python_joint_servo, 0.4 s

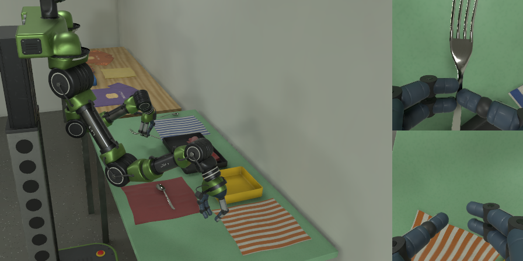R joints 43 27 97 -10 -85 -168, 488 -631 144, -1 0 -100, -53 85 0, 22, tips 0 -20 145, 12 19 147, -12 19 147. L joints -18 -2 123 -39 -102 -132, 435 186 71, -7 7 -100, 67 74 0, 0, tips 0 8 128, 12 -7 130, -12 -8 130. Torso joints 637. Base. Camera 43 -1715 1014, 30 86 -43, 95 -31 3
right.servo_j([0.756, 0.464, 1.696, -0.166, -1.478, -2.935])
right.gripper.move(0.022)
right.move_thumb(0.000, -0.020, 0.145)
right.move_index(0.012, 0.019, 0.147)
right.move_middle(-0.012, 0.019, 0.147)
left.servo_j([-0.306, -0.042, 2.145, -0.683, -1.780, -2.295])
left.gripper.move(0.000)
left.move_thumb(0.000, 0.008, 0.128)
left.move_index(0.012, -0.007, 0.130)
left.move_middle(-0.012, -0.008, 0.130)
torso.move(0.637)
base.move(0.000, 0.000, 0.000)

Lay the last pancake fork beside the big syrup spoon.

right.servo_j([0.757, 0.463, 1.697, -0.165, -1.479, -2.935])
right.move_index(0.012, 0.019, 0.146)
left.servo_j([-0.596, 0.056, 2.034, -0.685, -1.786, -2.261])
left.move_thumb(0.000, 0.005, 0.126)
left.move_index(0.012, -0.005, 0.129)
left.move_middle(-0.012, -0.004, 0.128)
